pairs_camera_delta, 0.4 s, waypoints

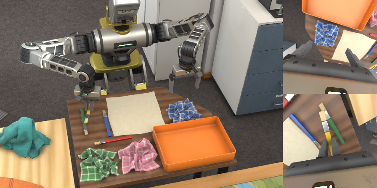R -239 66 1849, -2 74 67, -100 -8 6, 13. L 189 -29 1778, -2 74 67, -96 17 -22, 110. Base. Camera 2164, 2 -74 -67

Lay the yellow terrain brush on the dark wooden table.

R: position x=+87 y=+3 z=+3 rotation rx=-0.7 ry=+20.3 rz=+18.5 grip=-3 | L: position x=+0 y=+0 z=+0 | base forward=+0 left=+0 turn_left=+0.0
